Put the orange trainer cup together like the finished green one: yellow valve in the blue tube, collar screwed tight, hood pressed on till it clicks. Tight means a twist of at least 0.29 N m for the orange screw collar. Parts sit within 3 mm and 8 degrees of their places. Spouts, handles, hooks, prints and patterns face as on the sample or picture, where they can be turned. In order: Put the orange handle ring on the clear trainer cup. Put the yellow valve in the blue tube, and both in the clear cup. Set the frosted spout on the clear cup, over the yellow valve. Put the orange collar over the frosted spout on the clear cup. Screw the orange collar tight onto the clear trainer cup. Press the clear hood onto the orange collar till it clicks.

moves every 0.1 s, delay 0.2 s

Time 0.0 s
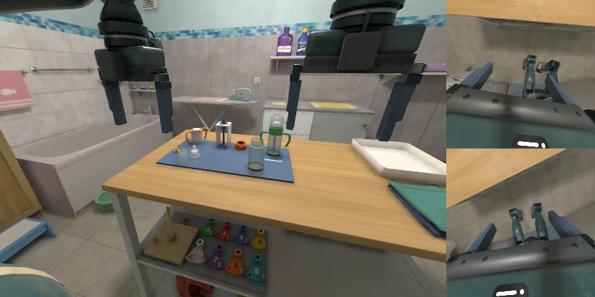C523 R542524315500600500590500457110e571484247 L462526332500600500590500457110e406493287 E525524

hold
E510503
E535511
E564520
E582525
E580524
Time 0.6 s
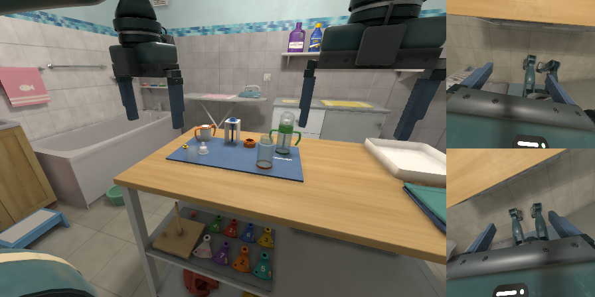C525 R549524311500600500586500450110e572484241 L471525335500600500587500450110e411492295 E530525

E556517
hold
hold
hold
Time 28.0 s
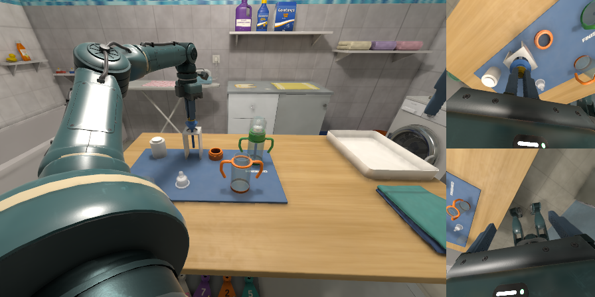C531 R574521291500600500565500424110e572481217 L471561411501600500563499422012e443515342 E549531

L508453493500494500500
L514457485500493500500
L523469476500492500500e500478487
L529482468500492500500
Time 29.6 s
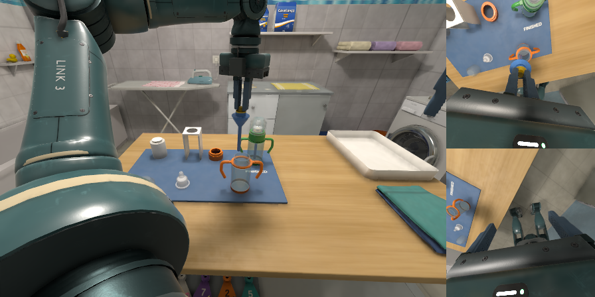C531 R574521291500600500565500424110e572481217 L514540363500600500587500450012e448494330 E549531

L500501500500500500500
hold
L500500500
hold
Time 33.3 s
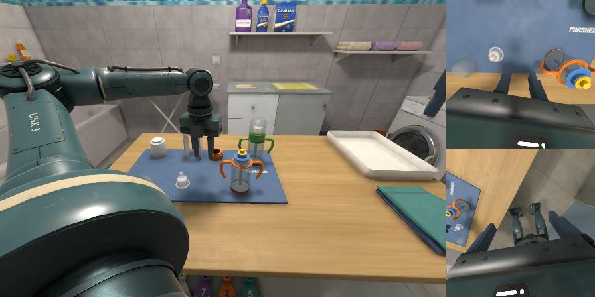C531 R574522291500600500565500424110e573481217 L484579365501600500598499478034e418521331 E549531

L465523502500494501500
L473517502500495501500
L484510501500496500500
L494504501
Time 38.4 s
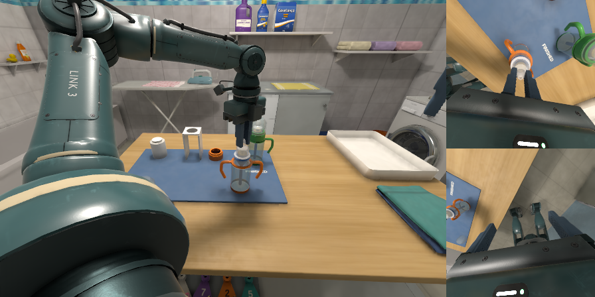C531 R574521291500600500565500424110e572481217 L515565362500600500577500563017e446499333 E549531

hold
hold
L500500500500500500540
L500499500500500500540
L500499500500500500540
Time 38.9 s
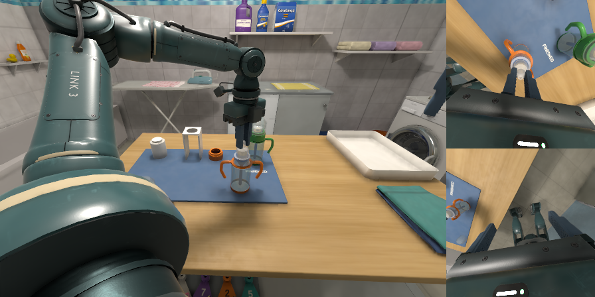C531 R574521291500600500565500424110e572481217 L515566362500600500577500563020e446500334 E549531

L500500500500500500540
L500500500500500500540
hold
hold
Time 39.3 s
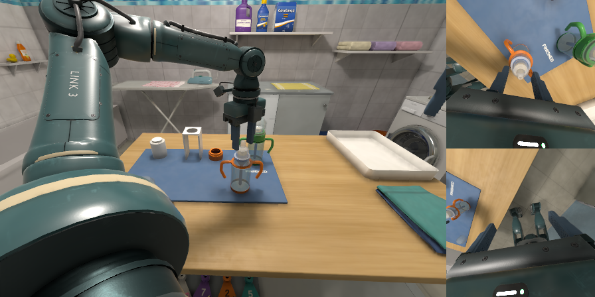C531 R574521291500600500565500424110e572481217 L515566362500600500577500563052e446499334 E549531

hold
hold
hold
hold
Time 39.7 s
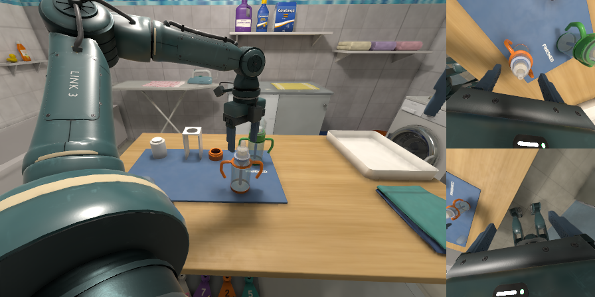C531 R574521291500600500565500424110e572481217 L515566362500600500577500563078e446499334 E549531

hold
L500495502500497500500
L498487505500493500500
L493490513500488500500
L487505527500484500500
L482519537500483500500
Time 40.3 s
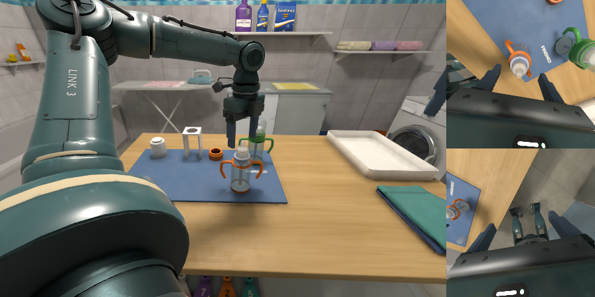C531 R574521291500600500565500424110e572481217 L514562364501600500572499569078e446499333 E549531

L480526541500483500500
L479527541500482500500
L479527541500482500500
L480527542501483500500
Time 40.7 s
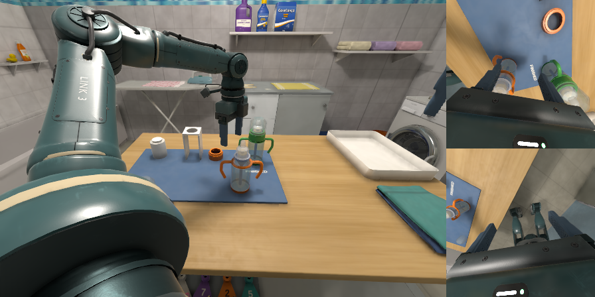C531 R574521291500600500565500424110e573481217 L506571380501600500552500586078e446503336 E549531

L479528541501483501500
L481528539501483501500
L483528536500483500500
L487528527500485500500
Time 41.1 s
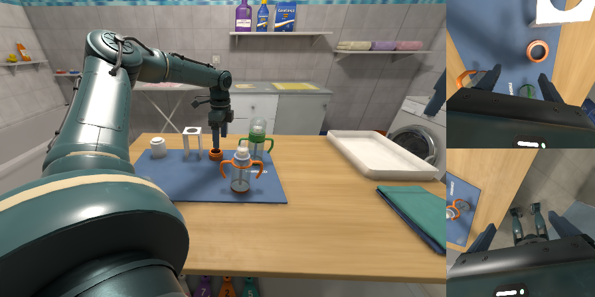C531 R574521291500600500565500424110e573481217 L496584401500600500524500597078e452513343 E549531

L493527514501488500500
L498519505501492500500
L499508501
L500502500
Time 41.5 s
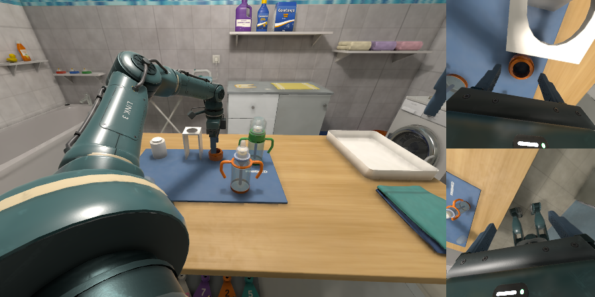C531 R574521291500600500565500424110e572481217 L493595408500600500506500600078e455519346 E549531

hold
hold
L502508500
L503516500
L502519500
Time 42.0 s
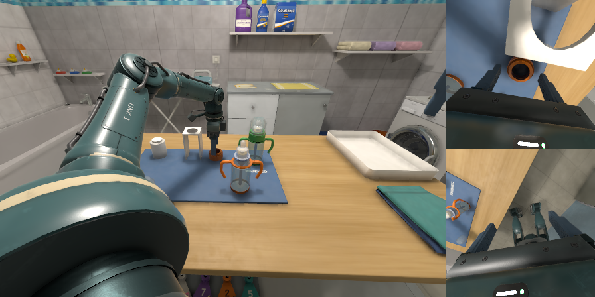C531 R574521291500600500565500424110e572481217 L493596408500600500504500600078e456520347 E549531

L501517500
L500510500
hold
hold
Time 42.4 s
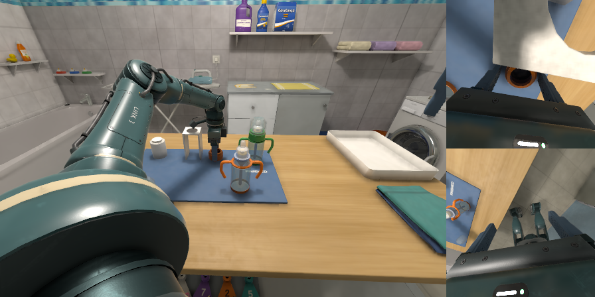C531 R574521291500600500565500424110e572481217 L494604408500600500505500600078e457523348 E549531

L500500500500500500476
hold
hold
hold
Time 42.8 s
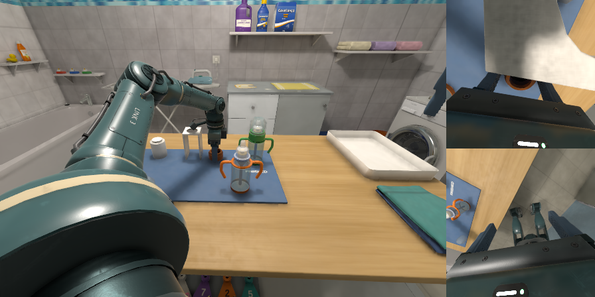C531 R574521291500600500565500424110e572481217 L494604409500600500505500600070e457523348 E549531

hold
hold
L500497500500500500493
L500485500500501500504
L501471498500502500500
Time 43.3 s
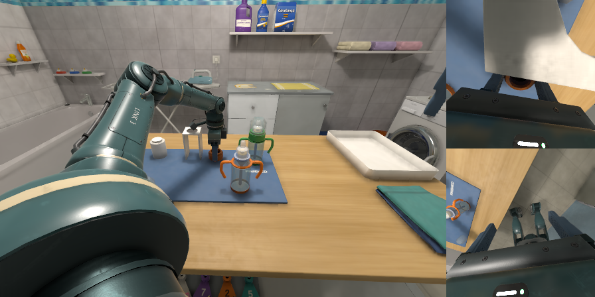C531 R574521291500600500565500424110e572481217 L494604409500600500505500600060e457523348 E549531

L503459494500503500500
L506452489500504500500
L509451482500504500500e493473487
L512454475500504500500
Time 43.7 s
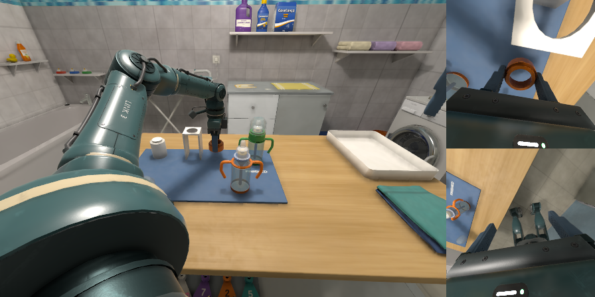C531 R574521291500600500565500424110e573481217 L495590407501600500508500600060e455518346 E549531

L515459468499504500500
L518464463499504500500
L519468461500504500500
L520470459500504500500
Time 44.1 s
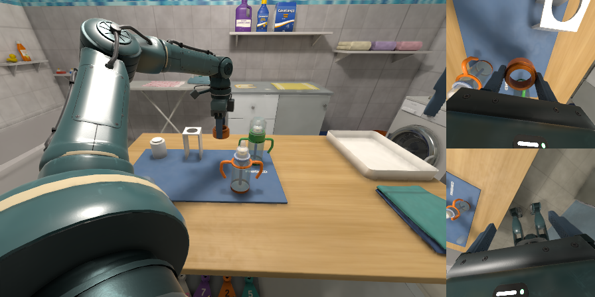C531 R574521291500600500565500424110e573481217 L500570394501600500515499599060e451507340 E549531

L520471458499504500500
L520473459499504500500e496489490
L519479460499504500500e497493493
L517489463499504500500
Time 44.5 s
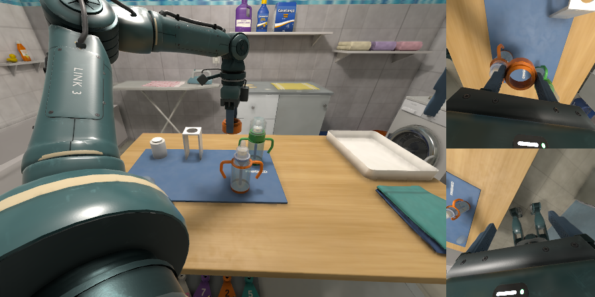C531 R574521291500600500565500424110e573481217 L509557376500600501521499598060e448498333 E549531

L512505475499503500500
L506518489500503500500
L501516498
hold
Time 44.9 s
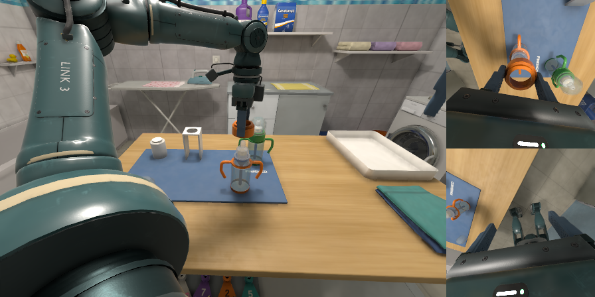C531 R574521291500600500565500424110e572481217 L515555363500600500526500597060e447495330 E549531

L500500500
hold
L500502500
L500509500
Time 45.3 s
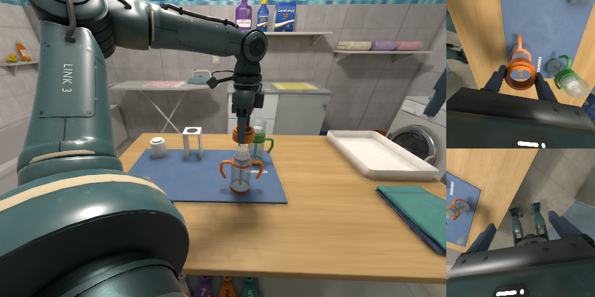C531 R574521291500600500565500424110e572481217 L515558362500600500527500596060e447496331 E549531

L500518499
L500525499
L500527500
L500522500
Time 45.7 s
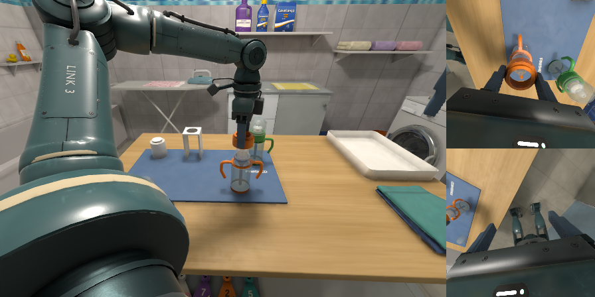C531 R574521291500600500565500424110e573481217 L515564362500600500527500596060e447497331 E549531

L500515500
L500511500
L500508500
L500504500
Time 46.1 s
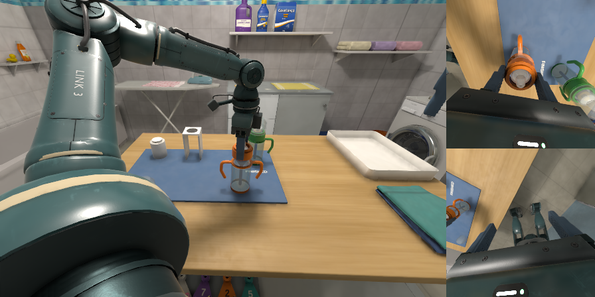C531 R574521291500600500565500424110e573481217 L515572362500600500527500596060e448499334 E549531

L500501500
hold
hold
L500503500500503499500
L500507500500508499500
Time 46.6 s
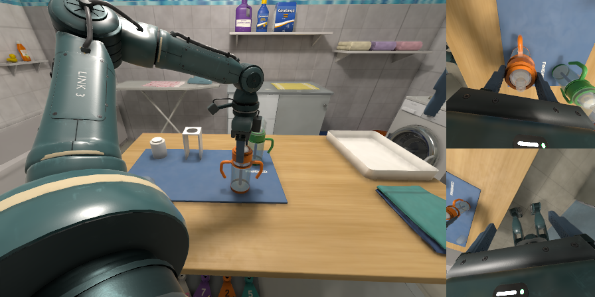C531 R574521291500600500565500424110e573481217 L515574362500600500527500596060e448500334 E549531

L500508500500513500500
L500506499500518501500
L500506500500527500500
L500507500500536500500
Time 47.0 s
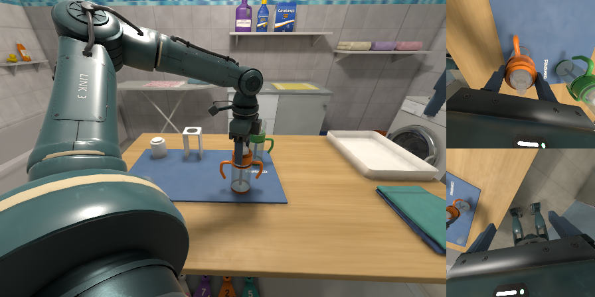C531 R574521291500600500565500424110e573481217 L515576362500600500541500591060e448501335 E549531

L499507500500544500500
L499507500499550500500
L499507499499553500500
L499507499499553500500
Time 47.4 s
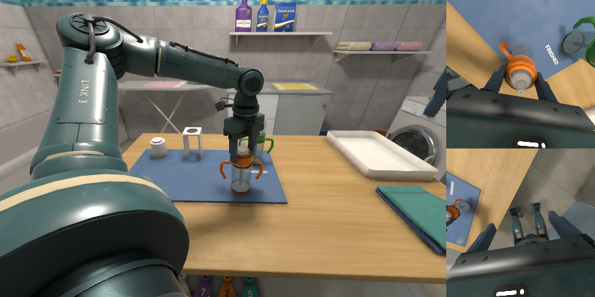C531 R574522291500600500565500424110e573481217 L515576362500600501585500553060e446505338 E549531

L499507499499553500500
L499507499499554500500
L498507499499554500500
L498507499499553501500
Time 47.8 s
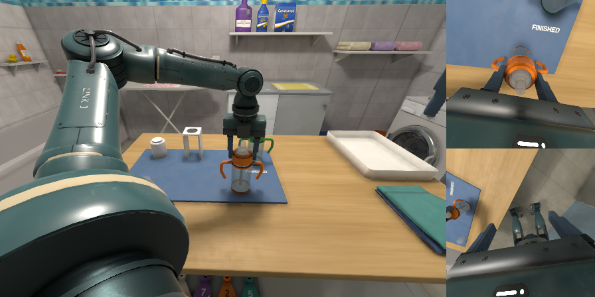C531 R574521291500600500565500424110e573481217 L515576362501600501597500475060e444510340 E549531

L498507499500553501500
L498507499500554501500
L498507500499553501500
L497507500499553501500
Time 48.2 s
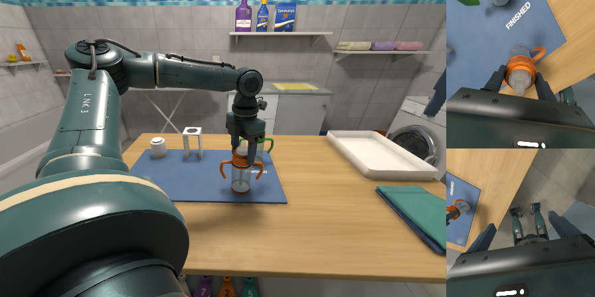C531 R574521291500600500565500424110e573481217 L515576362501600501549500413060e443513341 E549531

L497507500500553501500
L497507500500554501500e498511504
L497507500500554501500
L497507501500553501500
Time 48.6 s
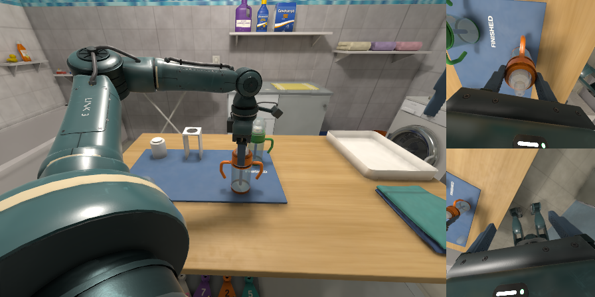C531 R574521291500600500565500424110e573481217 L515576362501600500470501405060e442516342 E549531

L498507501500553502500
L498507501501553502500
L497507501501553501500
L497507501500553501500
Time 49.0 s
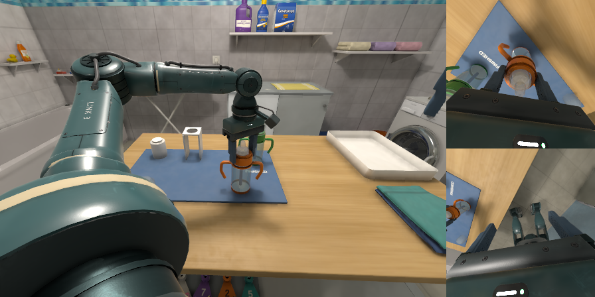C531 R574521291500600500565500424110e572481217 L515577362501600500410501456060e442519344 E549531

L498507502501554501500e499509503
L498507502501554501500
L498507502501553501500
L498507502501549500500
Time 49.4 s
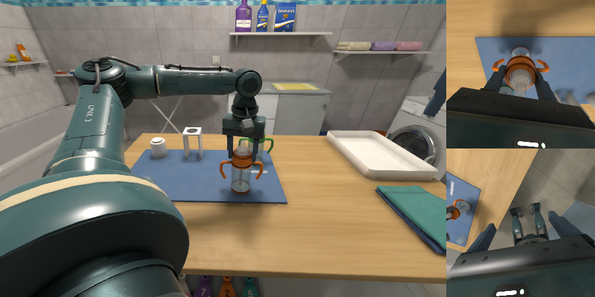C531 R574521291500600500565500424110e572481217 L515577362501600500411501545060e442522344 E549531

L498507502501531500500
hold
hold
hold
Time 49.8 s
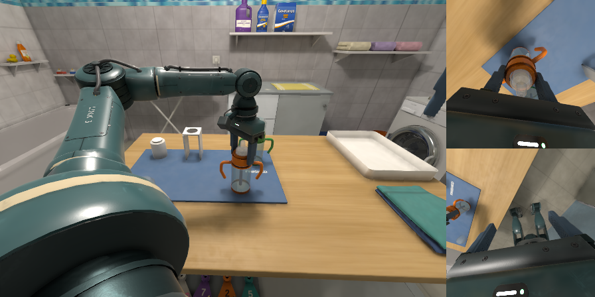C531 R574521291500600500565500424110e573481217 L515577362501600500441501580060e441522345 E549531

L499507501500500501511
hold
hold
hold
L500499500501489499500
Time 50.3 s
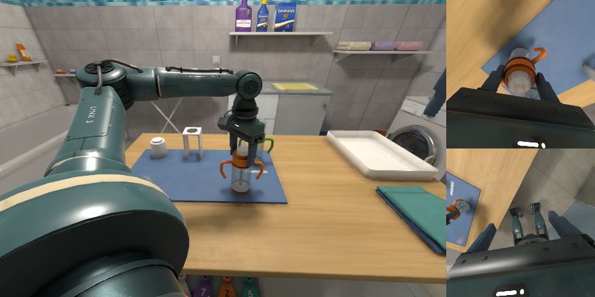C531 R574521291500600500565500424110e572481217 L515579362500600499441500581071e442522344 E549531

L500499500501468500500
L500499500500453500500
L500500500500449500500e500499500
L500500500500448500500
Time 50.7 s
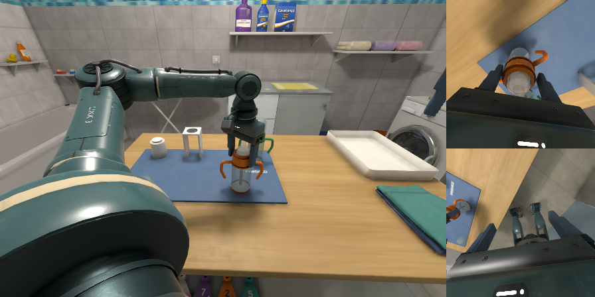C531 R574521291500600500565500424110e573481217 L515578362500600500424500565071e441522344 E549531

L500500500500448500500
L500499500500449500500
L500499499500449500500
L500499499500448500500
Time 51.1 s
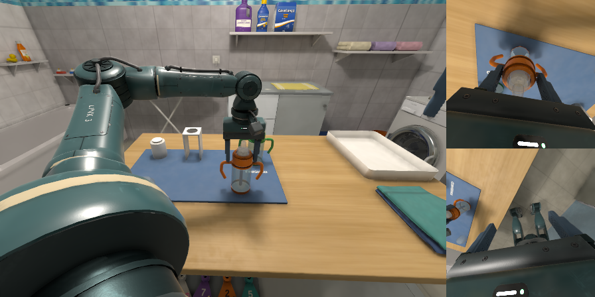C531 R574522291500600500565500424110e573481217 L515578362500600500400500492071e442521344 E549531

L500500500500448500500e500498499
L500500500500449500500
L500500500500449500500
L501499500500449500500
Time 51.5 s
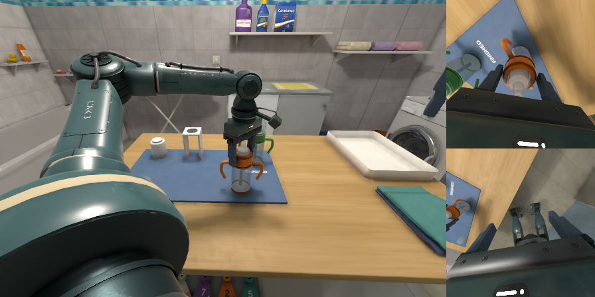C531 R574522291500600500565500424110e573481217 L515578362500600500436500423071e442519343 E549531

L500499500500449500500
L500499500500448499500
L500500499500448499500
L500500500500449500500
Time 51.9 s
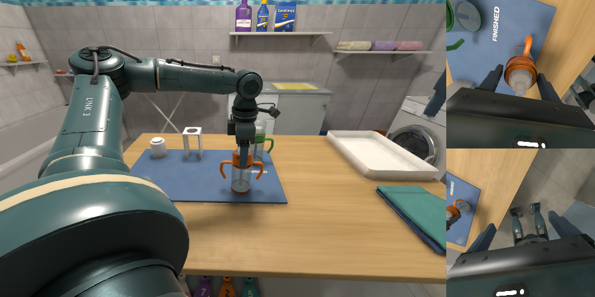C531 R574522291500600500565500424110e572481217 L515577362500600500519500402071e442515342 E549531

L501500500499449500500e503494498
L501499500499448500500
L500500501500448500500
L500499500500449500500
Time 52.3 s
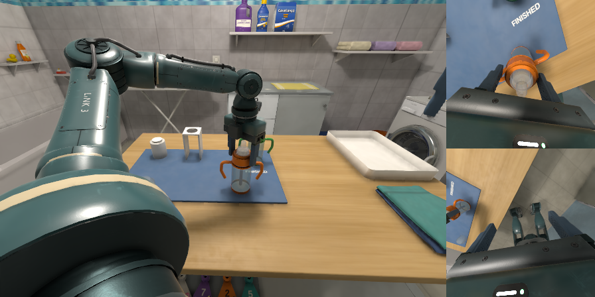C531 R574522291500600500565500424110e572481217 L515577362500600500577500436071e443513341 E549531

L500499500500449500500
L500500500500449500500
L500500500500449500500e502492496
L500500500500449500500
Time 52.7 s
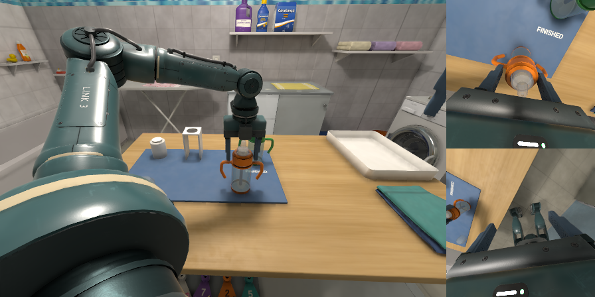C531 R574521291500600500565500424110e573481217 L515577362500600500599500511071e445508339 E549531

L500499501500448500500
L500499501500448500500
L500499500500449500500
L500499500500461500500
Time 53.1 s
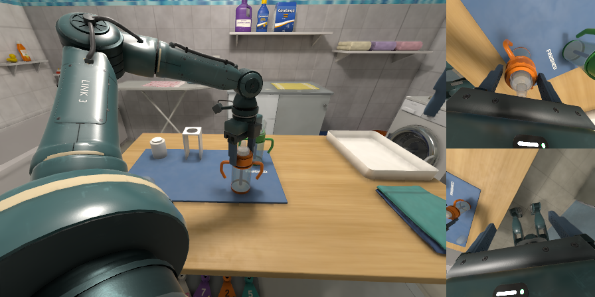C531 R574522291500600500565500424110e573481217 L515577362500600500562500578071e446504337 E549531

L499500500500482500500
hold
L500500500500500500500
hold
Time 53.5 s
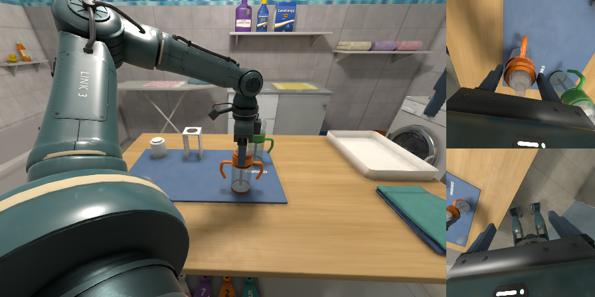C531 R574522291500600500565500424110e572481217 L515577362500600500512500599071e448500335 E549531

L500500500500500500483
hold
hold
hold
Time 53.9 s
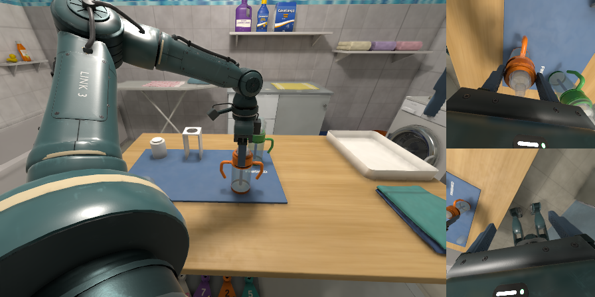C531 R574522291500600500565500424110e573481217 L515577362500600500511500599060e448500335 E549531

L500502500500503500500
L500504500500509500491
L500506500500521500500
L501506500500536500500
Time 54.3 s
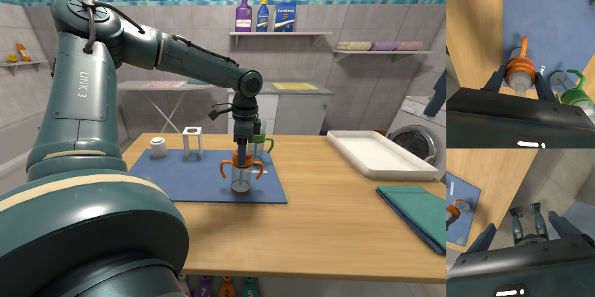C531 R574521291500600500565500424110e573481217 L515577362500600500515500599060e448500335 E549531

L501507500499546500500
L500508500499550500500
L500509499499550500500
L500509499499550500500
